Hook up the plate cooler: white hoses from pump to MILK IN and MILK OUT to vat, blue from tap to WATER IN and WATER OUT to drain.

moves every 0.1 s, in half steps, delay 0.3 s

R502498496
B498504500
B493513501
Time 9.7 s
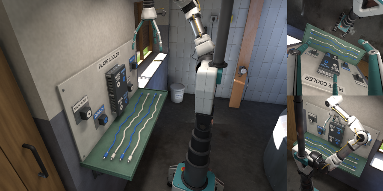C530 R502565503500600500461500408175t500404700i583548700m417548700e567517561

B486525501
B479537502
B473547502
B470554503
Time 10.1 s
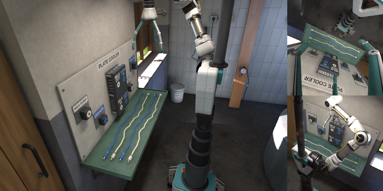C530 R503566499500600499461499408175t500404700i583548700m417548700e567517554

B469555503
B469553502
B471548502
B476540502
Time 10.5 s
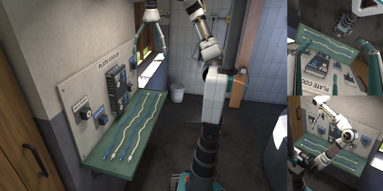C530 R505565467500600500462500408175t500404700i583548700m417548700e568516529

B482530502
B489519501
hold
hold
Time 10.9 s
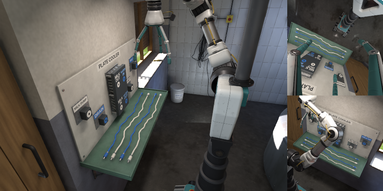C530 R507565450500600500462500407175t500404700i583548700m417548700e572517511

hold
hold
hold
hold
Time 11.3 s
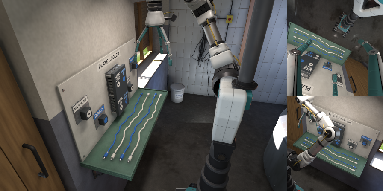C530 R507565450500600499462500407175t500404700i583548700m417548700e573517510

hold
hold
hold
hold
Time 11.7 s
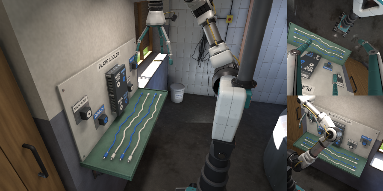C530 R508565450500600500462500407175t500404700i583548700m417548700e572517508

hold
R488518491500492503500t500504500i497498500m503498500
R475540484498482504500t500509500i492495500m508495500
R456570478498470507500t500512500i490494500m510494500
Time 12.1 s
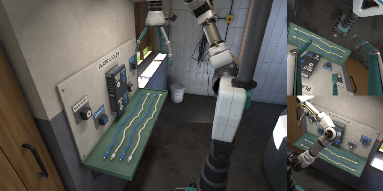C530 R508565449500600500462500407175t500404700i583548700m417548700e572517508

R442588473497462510500t500511500i490495500m510495500e454538522
R433606468494454512500t500511500i490495500m510495500e446546525
R428616464494448515500t500511500i490495500m510495500e442554526
R423622465494444515500t500511500i491494500m509494500e435564527
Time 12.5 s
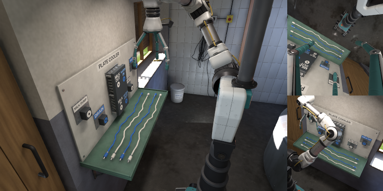C530 R501575447497600498476498403154t500417700i572542700m428542700e566521510

R421624465495442516500t500511500i491494500m509494500e432570526
R421624465493442518500t500511500i491494500m509494500e432576523
R422624463493440518500t500511500i490495500m510495500e434580522
R423626465492440516500t500511500i490495500m510495500e434586519
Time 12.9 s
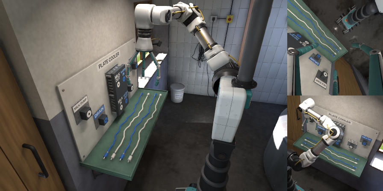C530 R487595441491599493508494400126t500431700i560535700m440535700e555530514

R421624465492440516500t500511500i490494500m510494500e434590515
R419626466493440518500t500511500i490494500m510494500e436594511
R419624466493440518500t500512500i490494500m510494500e436600505
R421624465493440518500t500512500i490494500m510494500e439600499
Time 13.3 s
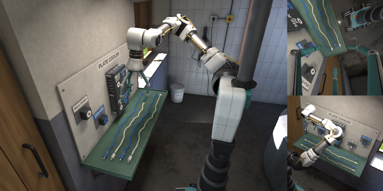C530 R473617435486598484542492410097t500446700i548528700m452528700e543544516

R419624466493442518500t500512500i490494500m510494500e442602493
R419626466493442518500t500512500i489494500m511494500e445602487
R419626466493444518500t500512500i489494500m511494500e447602480
R420626467495446516500t500511500i489494500m511494500
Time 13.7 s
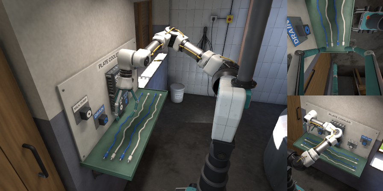C530 R459638429484595475572494431068t500461700i536520700m464520700e531560515

R424626469494452515500t500506500i495497500m505497500
R439624476496462511500t500501500
R455616484497474510500t500507498i492495498m508495498e471584472
R473596490499484506500t500501500i498499500m502499500e480562477
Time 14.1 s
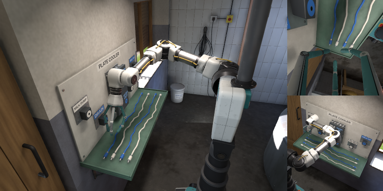C530 R444663422486593465592499460039t500475700i523513700m477513700e522578510

R485572496e489542486
R493542498500498503500
R499520498t500499500
hold
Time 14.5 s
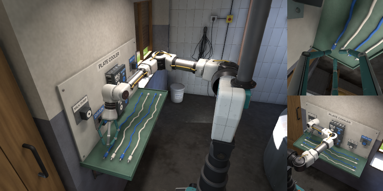C530 R439679421487592463595501469034t500476700i520512700m480512700e517590505

hold
hold
hold
hold
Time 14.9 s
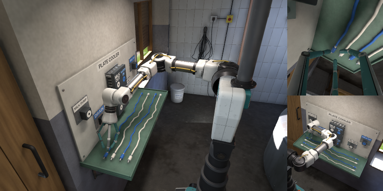C530 R439680421486592463595502469035t500476700i521512700m479512700e517591505

R500496497
R501494494
hold
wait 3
Rt500495500i486492500m508496500
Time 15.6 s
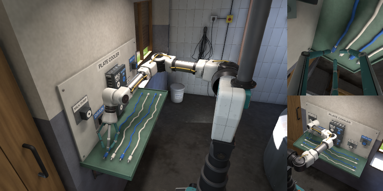C530 R439680421486592463595502469035t500476700i521512700m479512700e517591505

hold
Ri487492500
hold
Rm500499500
hold
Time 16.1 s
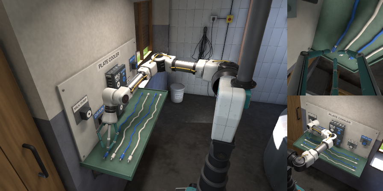C530 R439680421486592463595502469023t500471700i508504700m486508700e517591505

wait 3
R503514500
R504528502
R506546501
R506550501500498500500
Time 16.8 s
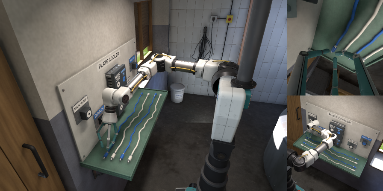C530 R439680421486592463595502469021t500471700i506503700m487507700e517591505

R504546499
R503536500
R502522499501500502500
hold
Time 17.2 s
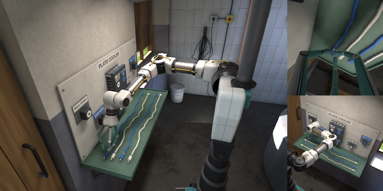C530 R439688421487592463595501470021t500471700i506503700m487507700e517596505

hold
Ri502501500
Ri503502500
Ri504503501
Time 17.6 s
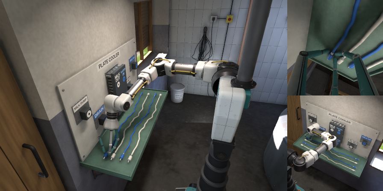C530 R439691421486592463595502470020t500471700i504502699m487507700e517598505

Ri505503502
Ri506503503
R503500498
Ri506503504
R503502498
hold
Ri507504503
Ri507504502
Ri508505502
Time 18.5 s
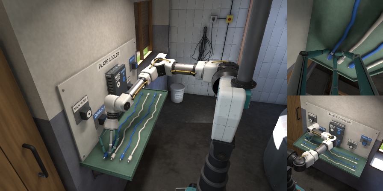C530 R439691421486592463595502470021t500471700i505503700m487507700e517598505

R501504494i508505501
R502502489i509505501e493498490
R502502483i508505502
R503502478
R504502479i504506504
Ri500505504
R504502495i496503504
